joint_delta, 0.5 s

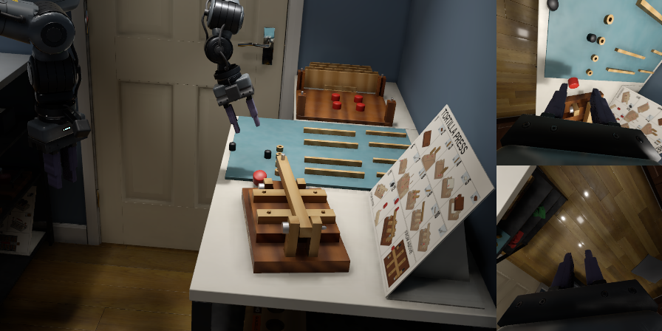R joints 102 63 -117 118 -73 -3 -27, 399 -330 204, 0 0 -100, -17 -99 0, 24. L joints 82 44 -106 106 -60 -34 82, 520 226 143, 41 5 -91, 82 42 39, 44. Torso joints 689. Base. Camera 1133 -1112 759, -37 82 -45, 90 43 5

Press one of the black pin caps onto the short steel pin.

R500499500500500500500500 L475568508530575439620500 B500500500
